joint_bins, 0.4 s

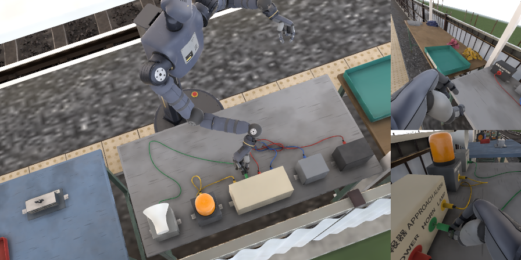R joints 33 0 -18 65 -45 -104 149, 618 -320 49, 52 -42 -75, -62 -78 0, 0, tips 14 37 125, 16 55 126, 6 44 74, -10 40 66, -21 39 59. L joints -15 45 31 130 56 -65 65, 477 345 263, 44 -60 -67, -81 -58 0, 13, tips 15 -27 124, 15 -67 125, 7 -44 74, -10 -40 66, -21 -39 60. Torso joints 779. Base. Camera 867 -868 1930, -29 30 -91, 84 54 -9

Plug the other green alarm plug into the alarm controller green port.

138 129 131 109 131 138 130 0 129 139 123 130 117 122 128 128 124 128 128 125 129 128 126 131 129 124 127 126 128 130 34 128 128 128 128 128 128 128 128 128 128 128 128 128 128 128 128 128 128 128
